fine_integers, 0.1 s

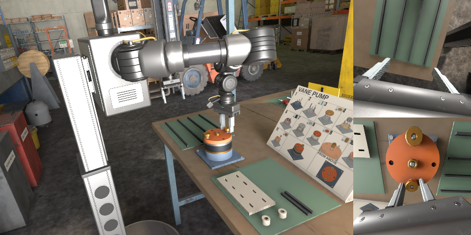R 446 -221 121, 0 0 -100, -17 99 0, 38. L 427 264 148, -2 -25 -97, -100 9 0, 110. Base. Camera -148 -1005 575, 39 85 -37, 89 -45 -11
44589,-22101,12101,-2604,31299,16,3781,42736,26365,14793,19848,-21825,2534,11000,0,0,0

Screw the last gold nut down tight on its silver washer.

44576,-22046,12081,-2657,31300,5,4271,42773,26367,14789,19845,-21823,2535,11000,11,-1,1
